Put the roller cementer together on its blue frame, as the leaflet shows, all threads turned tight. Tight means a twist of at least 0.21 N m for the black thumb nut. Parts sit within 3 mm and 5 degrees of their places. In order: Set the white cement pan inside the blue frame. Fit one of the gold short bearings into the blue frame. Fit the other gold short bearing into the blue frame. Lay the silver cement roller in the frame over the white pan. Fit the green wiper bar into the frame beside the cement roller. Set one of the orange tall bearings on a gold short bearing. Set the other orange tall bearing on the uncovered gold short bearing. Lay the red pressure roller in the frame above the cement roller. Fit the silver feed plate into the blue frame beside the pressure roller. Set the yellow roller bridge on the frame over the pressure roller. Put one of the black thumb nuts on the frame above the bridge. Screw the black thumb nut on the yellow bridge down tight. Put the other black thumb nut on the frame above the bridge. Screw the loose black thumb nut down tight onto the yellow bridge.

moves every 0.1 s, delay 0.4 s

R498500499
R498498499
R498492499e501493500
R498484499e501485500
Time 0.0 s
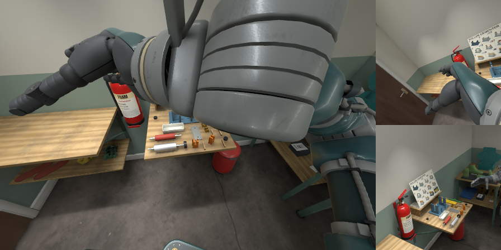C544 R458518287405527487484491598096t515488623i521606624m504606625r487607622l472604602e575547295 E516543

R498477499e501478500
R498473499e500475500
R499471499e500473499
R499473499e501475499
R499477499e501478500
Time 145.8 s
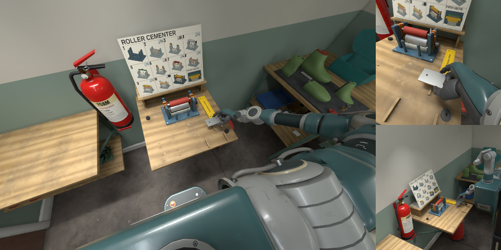C559 R539657346454587481465501594018t516539623i515600624m506544574r490540566l479539559e612567282 E481559

R448487508e482521520
R448489508501500500500
R452492508
R458496507
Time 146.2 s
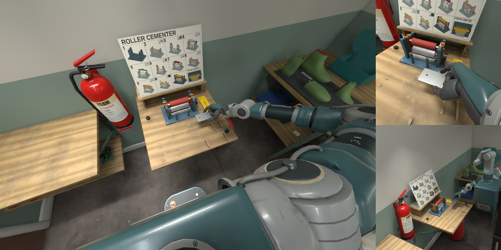C559 R522650348454587481464501593018t516539623i515600624m506544574r490540566l479539559e607571288 E481559

R466499507
R474502506
R484504505
R491505503
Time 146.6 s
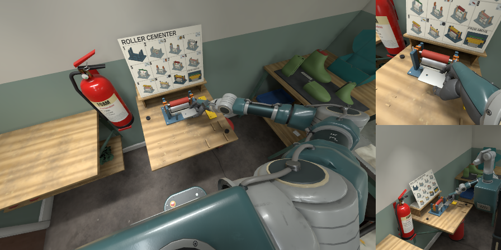C559 R502647352454587482464501593018t516539623i515600624m506544574r490540566l479539559e599581296 E481559

hold
R499501499
hold
hold
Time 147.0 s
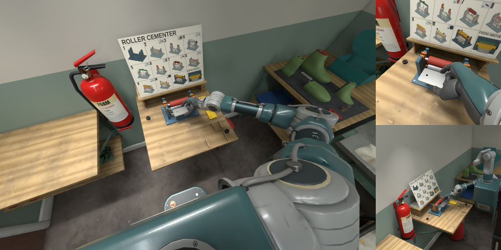C559 R493648355454587482464501593018t516539623i515600624m506544574r490540566l479539559e593587299 E481559

hold
hold
hold
hold
R500499498
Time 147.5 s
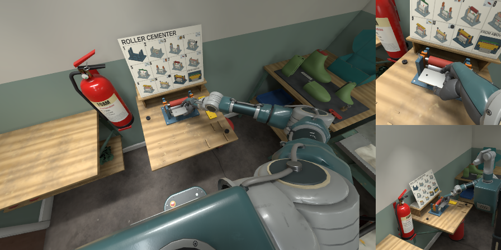C559 R493649355454587482464501593018t516539623i515600624m506544574r490540566l479539559e593587299 E481559

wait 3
R499500500
R499502501500500501500
R498503502500499501500
R498504503500499501500
R498504503500499501500
R499504501
R499504499
R500505498
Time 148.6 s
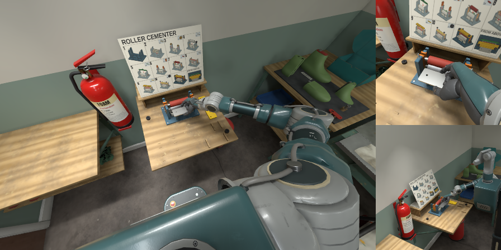C559 R492650356453586481464500593018t516539623i515600624m506544574r490540566l479539559e592587300 E481559

R500506498
R500506498501500500500
R499504498
hold
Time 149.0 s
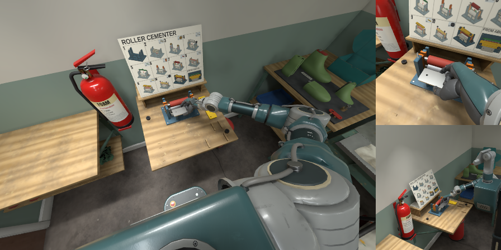C559 R492652357452586481463500593018t516539623i515600624m506544574r490540566l479539559e591588300 E481559

hold
hold
Rt500498501i500496501
Rt499479504i500500501
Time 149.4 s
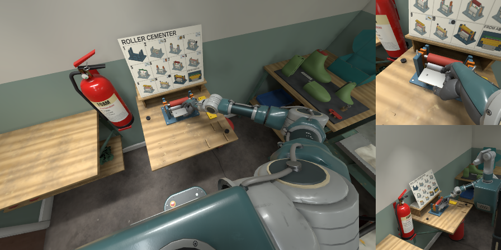C559 R492654357452586482463499593018t516539623i515600624m506544574r490540566l479539559e591589300 E481559

Rt498460502i500504500
Rt499454498i500505499
Rt500466496
hold
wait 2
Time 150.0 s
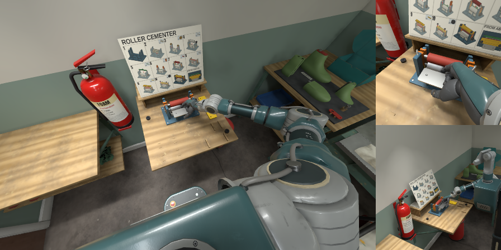C559 R492654357452586481463500593046t515513627i515604624m506544574r490540566l479539559e591589300 E481559

Ri501503499
hold
Ri501504499
Ri500503499
Ri500501499
R500496498
R500492498
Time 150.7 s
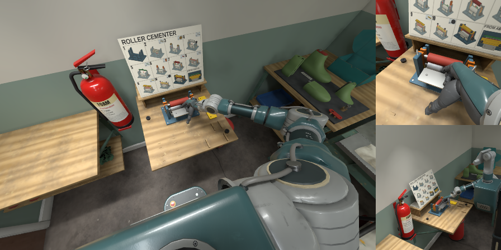C559 R492654357452586481463500593072t515487623i516604624m506544574r490540566l479539559e591589300 E481559

R500489497
R500489497
R500489497
R500486497
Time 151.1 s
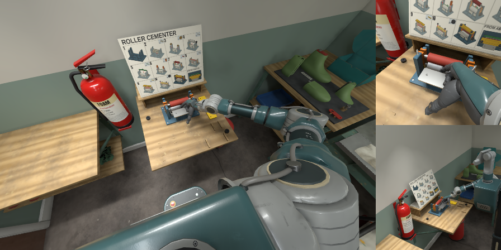C559 R492653356452586481463500593072t515488623i516605623m506544574r490540566l479539559e591588300 E481559

R500480495
R503472495
R512464497500502500500
R519462501500505500500e518474494
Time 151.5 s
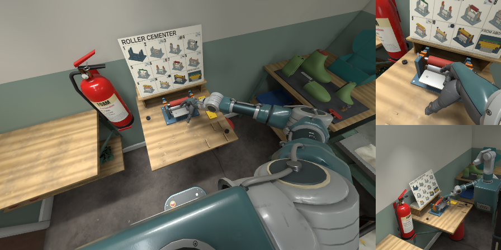C559 R493649356452586481463500593072t515488623i516606623m506544574r490540566l479539559e593587299 E481559

R521470503500511500500
R520481504500516500500
R519489505500519500500
R519492506500520500500
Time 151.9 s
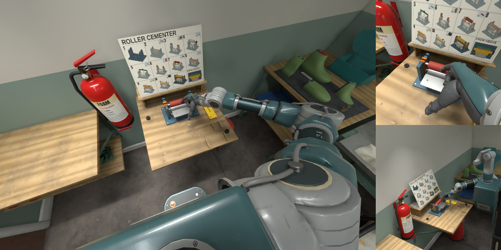C559 R496637355452586483465500594072t515488623i516606623m506544574r490540566l479539559e598579297 E481559

R520494507500520500500
R520496507501520500500
R521498508501520500500
R520500509501520500500
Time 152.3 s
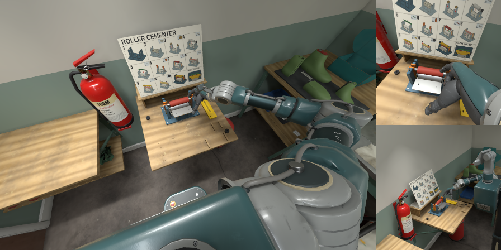C559 R504630358449586494487500599072t515488623i516606623m506544574r490540566l479539559e603576294 E481559

R520502510500520499500
R518505510500520499500
R517507510500520499500
R516509509501520500500
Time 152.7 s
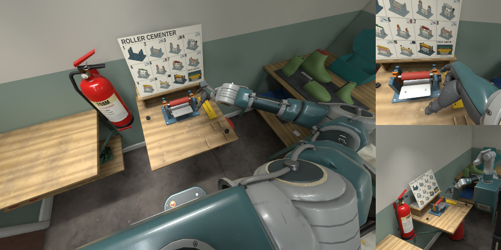C559 R513628362450586509515499599072t515488623i516606623m506544574r490540566l479539559e604576291 E481559

R516510509501520500500
R515512509500520499500e491512505
R513514509500520499500e488514507
R511516510500520499500
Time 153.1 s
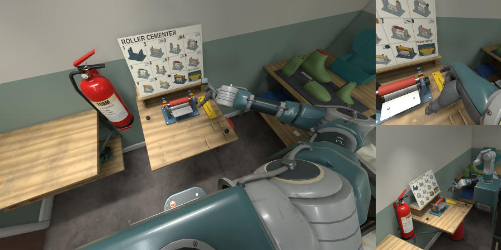C559 R521631368455586522541499591072t515488623i516606623m506544574r490540566l479539559e603580292 E481559

R509518509500520499500
R508518509500520500500
R506519508500520500500
R505520507500520499500
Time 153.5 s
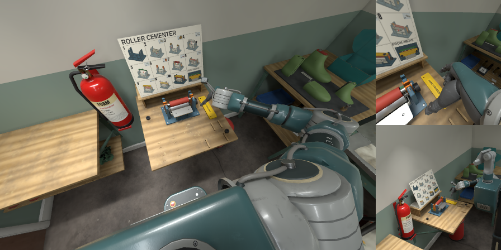C559 R527636372463586534565498576072t515488623i516606623m506544574r490540566l479539559e598586294 E481559

R502520506500519499500
R501520506500517499500
R500519505500513499500e480513507
R500518504500509499500
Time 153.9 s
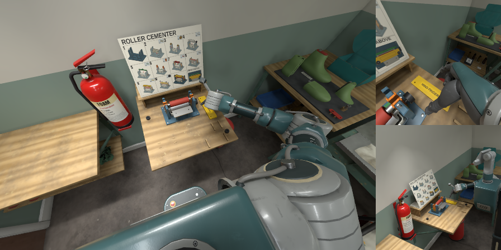C559 R531644377474586543583498555072t515488623i516606623m506544574r490540566l479539559e589595297 E481559

R499517504
R499514503
hold
R500502499
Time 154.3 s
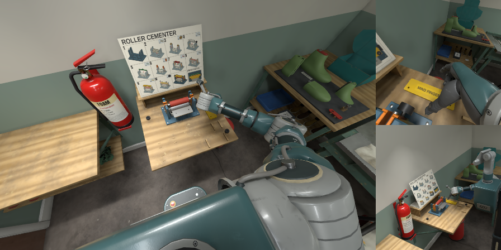C559 R532652380485587547593497536072t515488623i516606623m506544574r490540566l479539559e581601299 E481559

hold
hold
R499499499
hold
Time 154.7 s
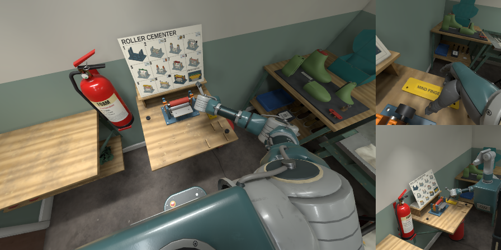C559 R532657381486587548594497534072t515488623i516606623m506544574r490540566l479539559e579603299 E481559

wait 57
R499501499t499507501i499490502
R499503500t499513501i499484502
R499505500t500516501i500481502
R499505500t500513500i500492500
R499504499t500506500i500494500
R499504500t500503500i500498500
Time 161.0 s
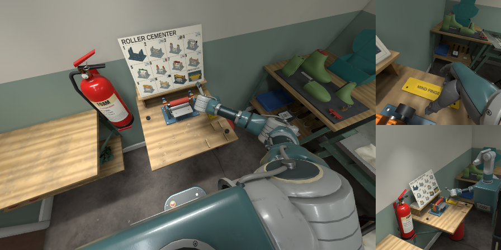C559 R532657381486587548594497534066t515491624i515601624m506544574r490540566l479539559e579603299 E481559

R499505500t500507500i500492500m500500499r500500499l500500499
R499505500t500503500i500499500m500500501r500500499l500500501
R499504500r499500500l500500501
R499505500r500500501l500500501
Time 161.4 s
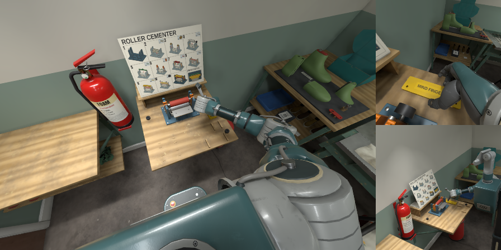C559 R532659382486587548594497534045t515506624i515587625m506544574r490540566l479539559e578604299 E481559

R499512502t500499500
R498519503
R498520504
R498515503
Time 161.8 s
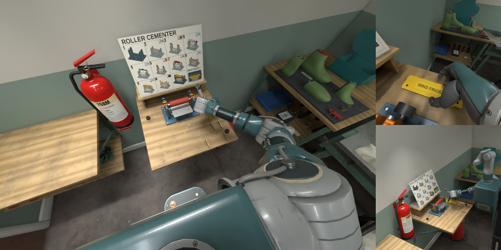C559 R531661382486587548594497534040t515509624i515584625m506544574r490540566l479539560e577605299 E481559

R499508501e496500502
hold
R500502499500500500500
hold
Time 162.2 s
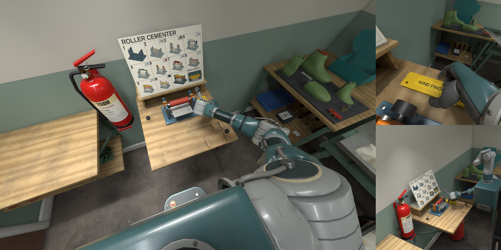C559 R531669384486587547594497534041t515509624i515585625m506544575r490540567l478539560e573608299 E481559

Rt498499500
R499503499
R499504500
R499505500
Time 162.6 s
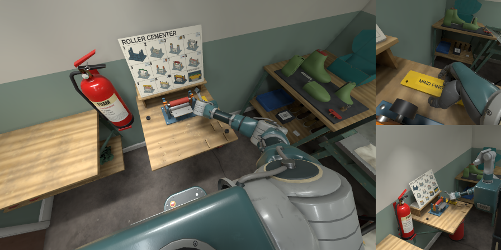C559 R531670385485587548594498534041t516509624i515585625m506544575r490540567l478539560e573607300 E481559

hold
Rt498499501
hold
hold
hold
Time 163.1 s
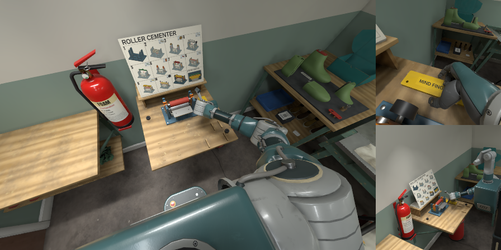C559 R531670386484586548594498534041t515509624i515585625m506544575r490540567l478539560e573607300 E481559

hold
Rt499503500i500494500
Rt500509499i500488500
Ri500488500
Rt500510500i500496500
Rt498506500i500503500
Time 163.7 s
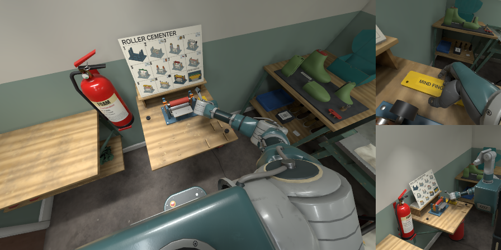C559 R531669386484586548594499534040t515509625i515584625m506544575r490540567l478539560e573607300 E481559

Rt498504500i500495499m500500499r500500499l500500499
Rt498509499i501487498m500500497r500500497l501500497
Rt499514498i502483497
R501499499i502487498m500500497r500500497
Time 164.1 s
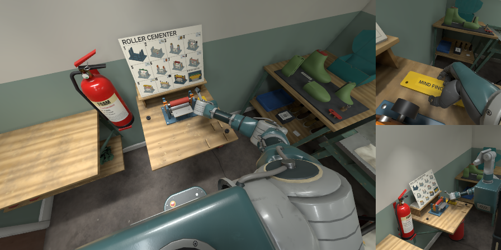C559 R530670386484586548594499534033t517513625i515578625m506544575r490540567l478539560e573607300 E481559

R501489499t499516498i501487498m500500497r500500497l501501497
R501473500i501487498m500500497r500500497
R500456499t501517498m500500497r500500497
R499447498m500500497r500500497l500500498e514482507
R499445498501498500500e515480508
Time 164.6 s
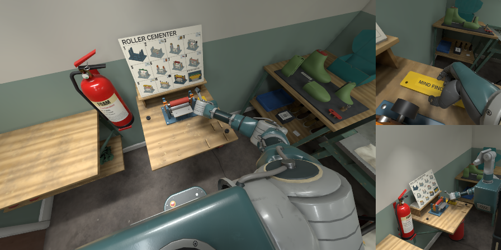C559 R531670385484587547594498534032t517512624i515574625m506544571r490540563l479539557e574607300 E481559

R499451499501494500500t503515498i502485497m500500497r500501497l500500498e516480505
R498462499500487500500
R495471498500482500500m500500497l500501498
R491475497500480500500
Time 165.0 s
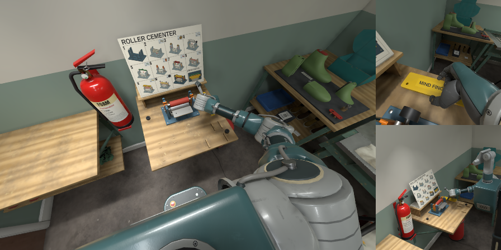C559 R531653385485587548594497534031t515514624i515575625m506544567r490540560l479540554e579601302 E481559

R487477496501480500500m500501498r499501499
R485479496501480500500
R483481495500480500500l500501499
R481483495500480500500r500501499
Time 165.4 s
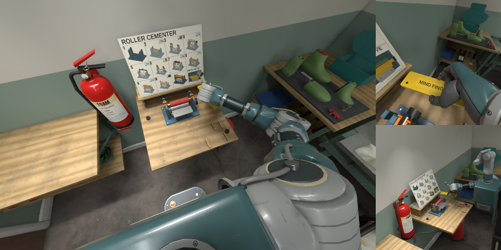C559 R529639384477587544586497551031t516513624i515575625m506544564r491541557l479540552e586594301 E481559

R479485495500480500500e508487500
R479487495500481500500e507488501
R478487494501481500500e505490501
R477490493500480500500e504492501
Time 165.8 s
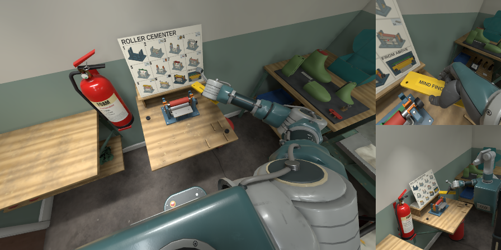C559 R523631383466587536569497573032t516513624i515575625m506545563r490542557l478541551e591588299 E481559

R476491494500480500500
R477492495500480501500
R476493494500481501500
R476494494500481500500
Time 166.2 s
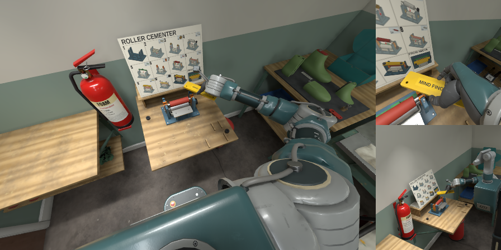C559 R514627380457587526547496588032t516513624i515575625m506545563r490542556l478542550e593585300 E481559

R475496493500480500500
R475497494500480500500
R475499494500480500500
R474500494500480500500
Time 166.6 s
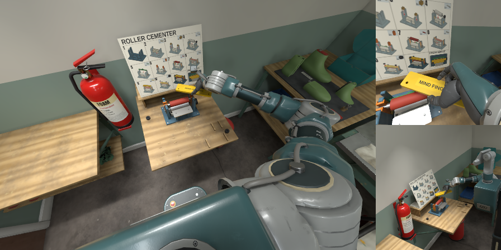C559 R504624378452587513521497598032t516513624i515575625m506545563r490542556l478542550e592583302 E481559

R476502494500481500500
R477504494500483500500e490498510
R483508495501486501500e491499508
R489513497501489500500
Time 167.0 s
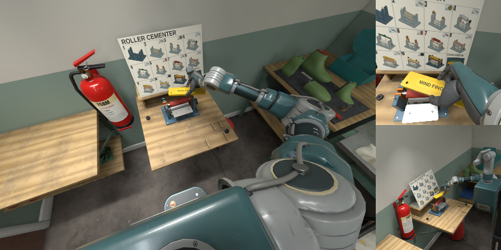C559 R494624375450587499493497600032t516513624i515575625m506545563r490542556l478542550e589583305 E481559

R495516498500493500500
R499515498
R500510498
R499504498
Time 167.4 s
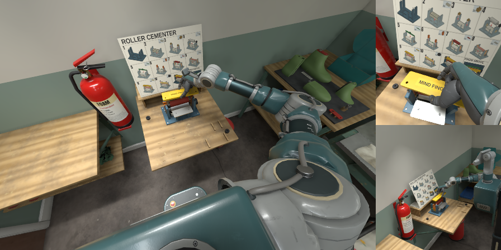C559 R487626373451587488470497595032t516513624i515575625m506545563r490542556l478542550e586583308 E481559

R499500498
hold
hold
hold
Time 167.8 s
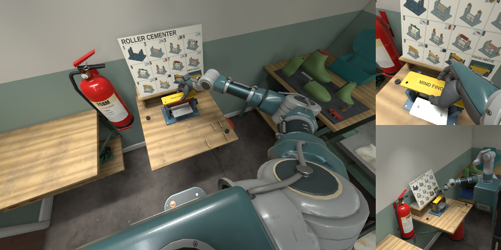C559 R486632373452587485466497594032t516513624i515575625m506545563r490542556l478542550e584584308 E481559

R499499499499500500500
R498500500498499499500
R498501500498499499500
R499503500
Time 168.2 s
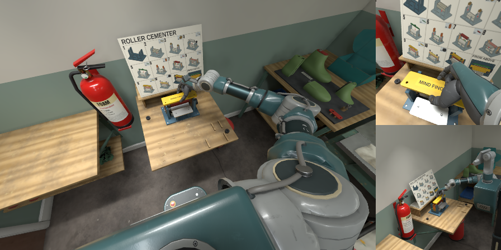C559 R486632373452587485466497594032t516513624i515575625m506545563r490542556l478542550e585584308 E481559

R500504499
R500505498
R500505498
R500505499
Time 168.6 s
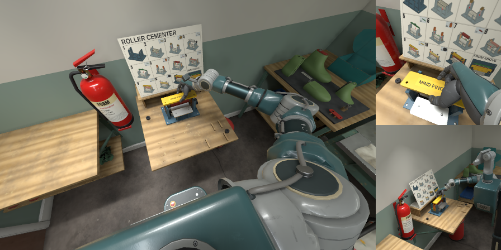C559 R486633373453587483466500594032t516513624i515575625m506545563r490542556l478542550e583584309 E481559

R499505499
R499505499
R499505498
R500504498
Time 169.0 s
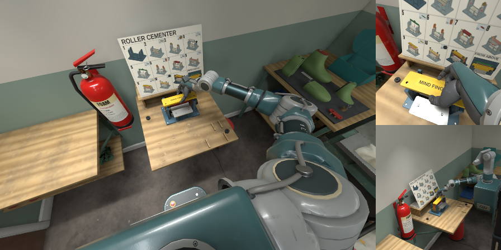C559 R486636373453587483466500594032t516513624i515575625m506545563r490542556l478542550e583585308 E481559

R499504498
hold
R499500499
hold
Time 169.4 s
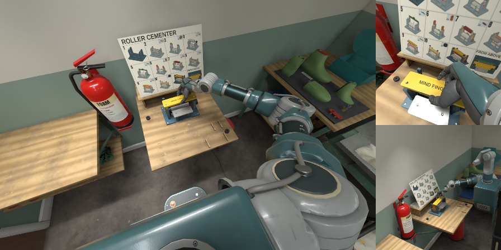C559 R486638373453587483466500594032t516513624i515575625m506545563r490542556l478542550e583586308 E481559

hold
Rt501508499i501493499
R500500498t499500500i500499500
Rt500499500i500501500
Rt500498500i500501500
Rt500498500i500502500
Rt500497500i500502500
